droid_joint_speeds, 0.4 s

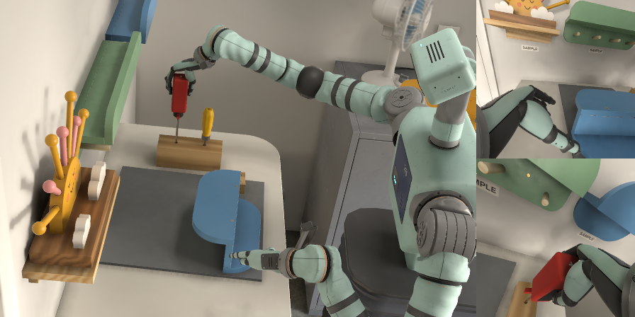R joints 65 53 -23 70 77 -96 71, 661 -362 244, 9 19 -98, 92 -40 0, 31, tips -9 18 100, 19 58 105, 6 65 106. L joints 7 35 -11 140 52 -78 101, 414 143 139, 24 -75 -62, -95 -31 0, 53, tips 13 5 105, 13 -83 106, 5 -37 63. Torso joints 283. Base. Camera 479 1256 1174, 0 -82 -57, -99 -7 11

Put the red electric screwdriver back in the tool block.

[-0.14, -0.03, -0.01, 0.03, -0.11, 0.17, -0.04, 0.80, 0.000, 0.000, 0.000, 0.000, 0.000, 0.000, 0.000, 0.000, 0.000, 0.00, 0.00, 0.00, 0.00, 0.00, 0.00, 0.00, 0.35, 0.000, 0.000, 0.000, 0.000, 0.000, 0.000, 0.000, 0.000, 0.000, 0.000, 0.000, 0.000, 0.000]
